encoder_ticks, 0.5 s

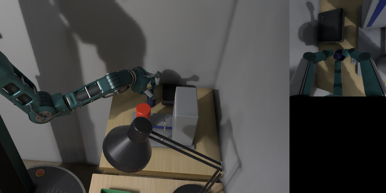R joints -41 15 87 34 -37 131, 475 401 866, 39 39 -84, -24 -83 -50, 28, tips 0 -22 153, 19 11 152, -20 11 152. Torso joints 692. Base. Camera 686 -498 1804, -18 67 -72, 96 28 3
1580,2215,3038,2432,1633,3537,28,0,-22,153,19,11,152,-20,11,152,692,0,0,2048

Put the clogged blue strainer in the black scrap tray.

1580,2215,3038,2432,1633,3537,0,0,-12,153,12,7,152,-12,7,152,692,0,0,2048
